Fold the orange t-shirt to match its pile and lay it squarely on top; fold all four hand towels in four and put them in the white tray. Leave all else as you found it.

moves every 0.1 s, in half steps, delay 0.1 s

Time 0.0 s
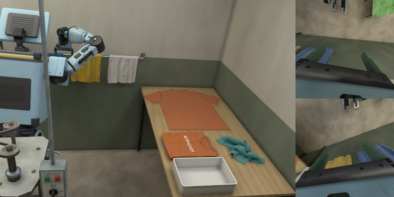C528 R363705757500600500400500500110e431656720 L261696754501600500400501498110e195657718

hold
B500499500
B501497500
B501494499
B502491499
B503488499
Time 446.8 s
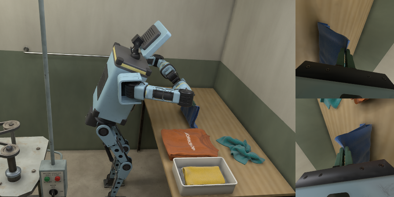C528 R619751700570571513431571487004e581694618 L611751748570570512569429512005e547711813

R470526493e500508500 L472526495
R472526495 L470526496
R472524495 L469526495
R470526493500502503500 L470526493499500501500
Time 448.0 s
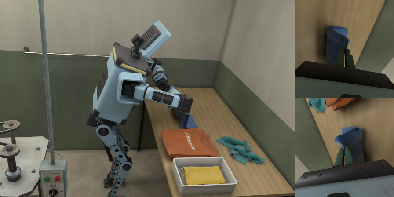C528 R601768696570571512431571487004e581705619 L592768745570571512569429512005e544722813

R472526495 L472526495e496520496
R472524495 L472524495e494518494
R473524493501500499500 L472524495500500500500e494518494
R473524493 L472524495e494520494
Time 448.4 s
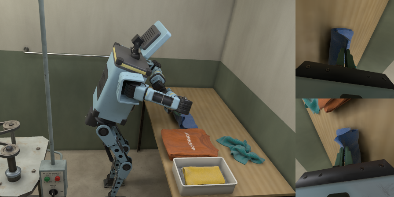C528 R595773695570570513431572487004e580709620 L586773743570570512569429512005e543726812

R472526495 L472526495e494520494
R473522493 L473524496500500500500e494518494
R472522495 L473524496e494518494
R473524496 L473524496
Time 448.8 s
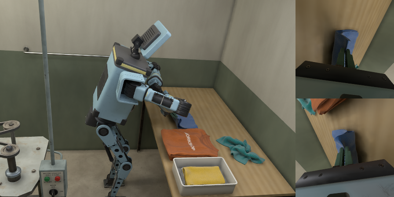C528 R588778694571570513432572487004e580714621 L580778742571570512569428512005e541730811

R474524495 L473524496501500499500
R474524495500502500500e497518511 L473522496
R474522495 L473524493
R474522495501500499500 L474522495
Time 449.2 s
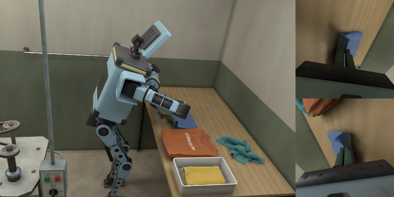C528 R583783693571569513432572487004e579719623 L574783741571569513568428512005e540734810

R474522495 L474524498
R474522495 L476520496499500499500
R476520493 L474520495
R476518493 L474518495
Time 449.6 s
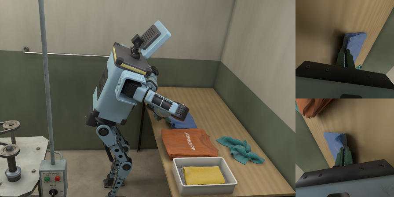C528 R577788692571569513432573487004e578724624 L569788740572568512567427512005e538739809

R476516496499500499500 L476518496
R476516496 L476516496501500499500
R477514495501500499500e497516511 L477514498e498512490
R480512495501500499500 L480512498
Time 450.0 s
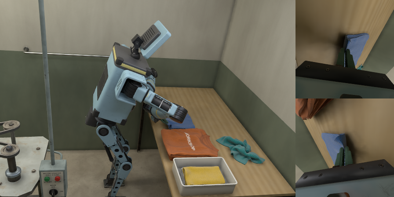C528 R572792691572568513433573487004e577728626 L563792739572568513567426511005e536742807

R484508496 L484508499
R487506496 L486506497500500500500
R490504499 L490506499
hold
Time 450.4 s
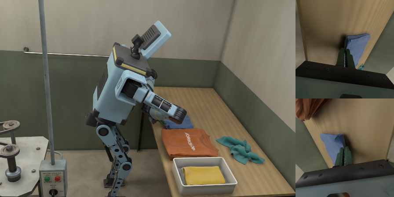C528 R569793691573567513434574487004e576731627 L561793739573567513566426511005e536744806

R499502499
L500500500500498500500
hold
hold
R500500500500500500510 L500500500500500500510
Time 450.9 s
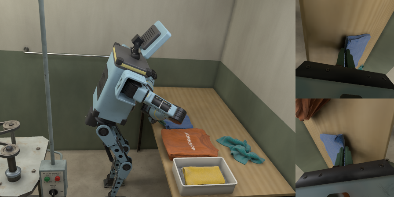C528 R569793690573567513434574487004e576731627 L560793739573567513566426512005e536744806

R500498500501500499508 L499498501500500500507
hold
hold
R500500500499500501508 L501500499500500500508
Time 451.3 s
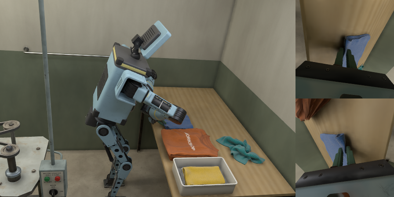C528 R569793690573567514434574488012e576731627 L560793739573567513566426512012e536744806

R500498500 L501498499
R500496500500500500510 L500496500500500500509
R500494500 L500496500
L497496500
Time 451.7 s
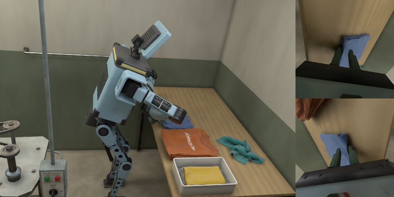C528 R569793690573567514434574487024e576731627 L560793739573567513566426512024e536744806

R494496500499500501500 L493496499499502501500
R486496497497500506500 L489496497500502506500
R482496496499500510500 L483496497499500510500
R480494495499500513503 L479492496499500513503
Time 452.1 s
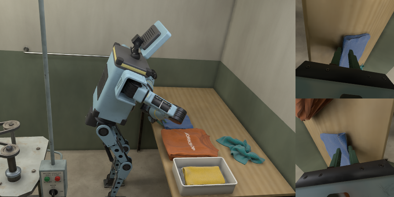C528 R567792690571569513432572487024e576731627 L559792739571569512568428512024e536744806

R479488496497500514500 L479488496497500514500
R482484496495500517500 L482484496496500518500
R489478497495500520500 L487478499496500521500
R496472499495500523504e511464483 L494472500498500523504
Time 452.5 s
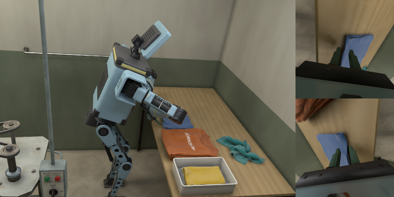C528 R563789689562578511424563485027e576728625 L554789738562578511577437513027e536743807

R503464500495500526500 L501462501498500526500
R507456501495500528503 L507456501496500527503e517464511
R510458501495500528500 L510458501495500528500e517464514
R510466501495502526500 L514464503495496526500
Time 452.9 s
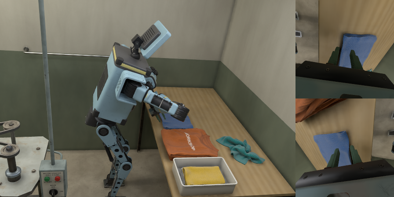C528 R564780690545589508413546484034e579718620 L555780738546589508587453515034e539736810

R511476503499512521500 L521476504492486520500
R511482505505524518505 L531484502489476514504
R511488508506530517500 L545488505488470513500
R513490510506532514500 L558488506489468512500
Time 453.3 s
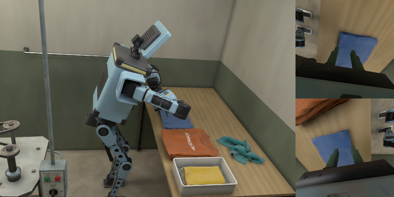C528 R566775690531595505405532495039e579716617 L560775738532595506590468529038e539734811

R514492511506532514500 L569490506489468512500
R513492515506530514504 L575492503489470512505
R512494517507530515500 L581492503489470512500
R510494518507532515500 L582492501489470512500
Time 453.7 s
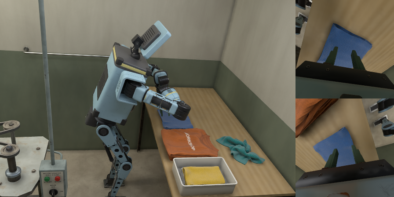C528 R569773693522598503404521519043e579717618 L575773740522598504583479552043e542733809

R510494518506532514500e502502507 L579494501487470510500
R509496520506530514504e502502507 L575496500487468510504
R507496521507530515500e500506506 L566496497490468510500
R506498520507530515500 L557496496490470510500
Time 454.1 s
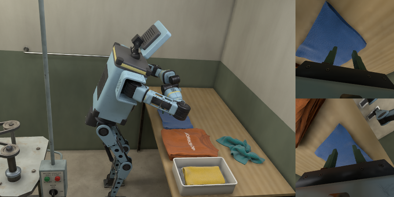C528 R571772697511599504410509542047e579718620 L592772740512599499569492572047e546731803

R505500518506530511500 L545498494492470509500
R503500517503532508503 L537500491493468507503
R503502517500532506500 L530502490496468504500e515494476
R502504518499532504500 L528504488500468503500
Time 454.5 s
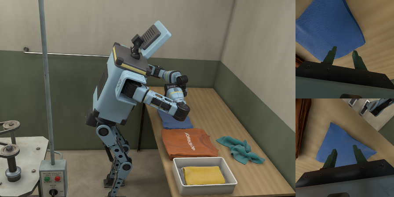C528 R572772701504600506422500563050e579720622 L601772738506600495551501586050e550731797

R503508520499532501500 L525506485501470501500
R503510520499530501503 L525508483500470503503
R503510520497530503500 L524510481500468503500
R500512520497532503500 L522512480501468504500
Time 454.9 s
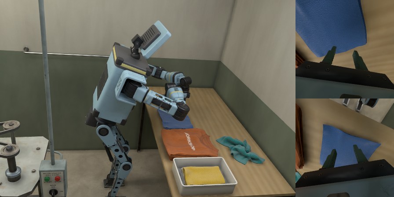C528 R572774706504600503439500579053e579723628 L607773735504600497530501596053e553731790

R499514521500532503500 L521514478501468504500
R500516523500530503503 L521514476501470501503
R500516523499530501500 L518516473501470501500
R498518523497530503500e499510527 L515518473500470503500
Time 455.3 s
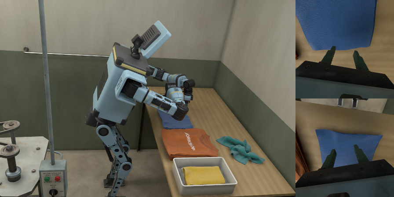C528 R572777710502600501459499591056e578727634 L611777730502600499506501600056e555731781

R498516520497526503500 L511518474500474503500
R497514517499522501500 L507516479500478503500
R497512514500518500500 L505512483500482500500
R499510510500514500503 L504510487500486500503
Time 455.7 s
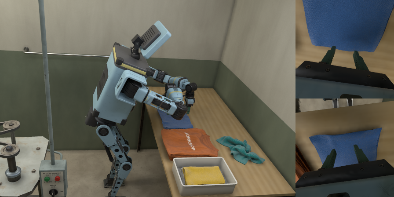C528 R572780714500600500477501597056e578729638 L613780725500600500487500599056e556732775

R499506507501508501500 L503504491500492500500
hold
R500500500500500500500 L500500500
hold
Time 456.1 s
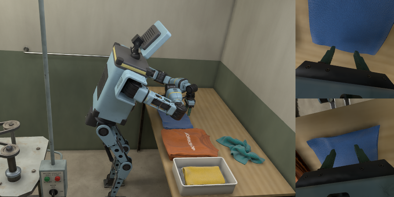C528 R571781715500600500482500598059e577730639 L613781723500600500482500598059e556732773

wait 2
R500510497 L499508501
R500520497 L500520503
R500530494 L499530504
R500534494 L499534504
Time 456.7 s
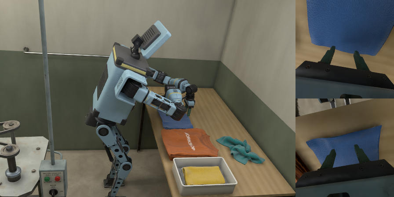C528 R572784715500600500482500598059e577731638 L613784724500600500482500598059e555734773

R498538493 L497538506
R498536493 L497538506
R500530494 L497532506
R501524496 L499524504
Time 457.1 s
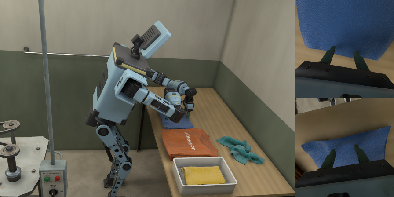C528 R571792713500600500482500598059e575735637 L613792725500600500482500598059e553737773

R500514497 L500512503
L500504500
R500500500500500500497 L499500499500500500497
hold
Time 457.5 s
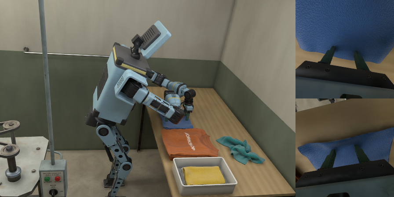C528 R571795713500600500482500598059e574736636 L613795725500600500482500598059e553738773

hold
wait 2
R499502501 L501502499
R499504501 L501506499
R500508500501500501503 L500508500499500499503
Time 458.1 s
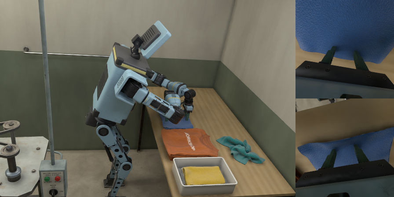C528 R571795713500600500482501598056e574736636 L613795725500600500482500598056e553738773

R500508500 L500508500
R500508500500500500500 L500508500
R500508500 L500508500500500503497
hold
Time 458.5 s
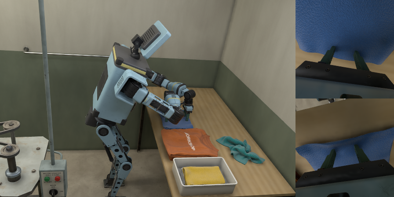C528 R571796713500600500482500598058e574736636 L613796725501600500482500598057e553738773

L501508501500500500500
hold
hold
R500508500500500500492 L500506503500500500495
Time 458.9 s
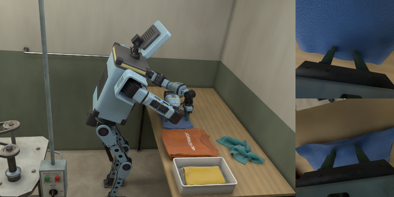C528 R571796713500600500482500598058e574736636 L613796725500600500483500598056e553738773

hold
L499508501
hold
R500506497499500501492 L500508500499500501492
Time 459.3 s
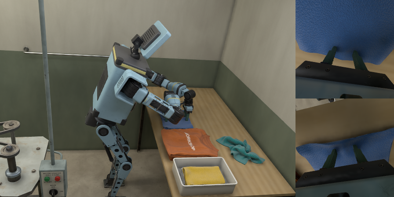C528 R571796713500600500482500598051e574736636 L613796725501600500483500598051e553738773

hold
hold
hold
R500508500500500500492 L499508501500500500492
hold
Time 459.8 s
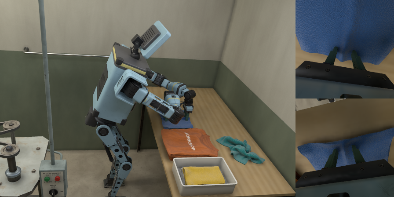C528 R571796713500600500482500598038e574736636 L613796725500600499483501599038e553738773

hold
hold
R499506499499500501492 L500508503500500500492
hold
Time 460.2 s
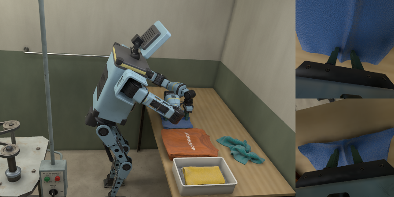C528 R571796713500600500482500598030e574736637 L613796725501600500483501599030e553739773

R499508499
R499508499501500501500
R499508499501500501491 L500510500500498503492
hold
L500508500500500500500
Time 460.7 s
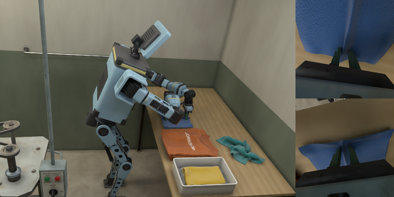C528 R571796713500600500482500598023e574736636 L613796725500600500482500598023e553738773

hold
R500508500499500501491 L499510501500500500492
hold
R500506497
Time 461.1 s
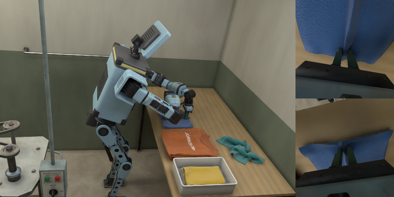C528 R571796713500600500482500598015e574736636 L613796725500600500483500598017e553738773

R500506497500500500500 L500508500
R501508499500500500493 L500508500500500500492
hold
hold
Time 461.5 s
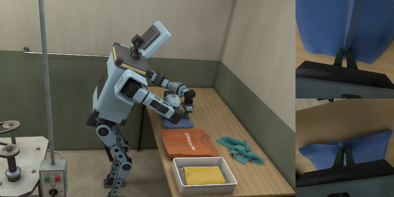C528 R571796713500600500482500598009e574736636 L613795725501600500483500598013e553738773

hold
R499508499 L500510500499500501493
hold
L499508501500500500494
L499508501500500500494
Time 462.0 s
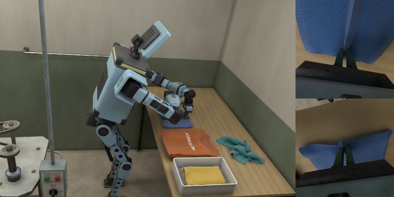C528 R571796713500600500482500598009e574737636 L613795725500600499483501599011e553739773

L500510500500500500495
hold
hold
hold
hold
L500508500
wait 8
L500510500
hold
hold
hold
L499508501
hold
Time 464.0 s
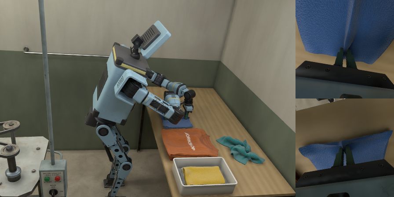C528 R571796713500600500482500598009e574737636 L613795725501600499483501599011e553739773

hold
hold
L500510500
hold
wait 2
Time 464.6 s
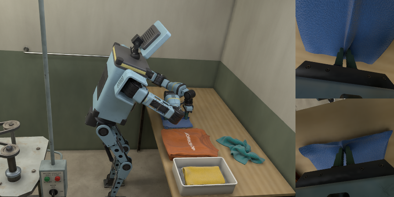C528 R571796713500600500482500598009e574737636 L613796725501600500483501599011e553739773

hold
hold
L500508500
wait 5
L500510500
hold
hold
hold
L499508501
hold
hold
L500510500
hold
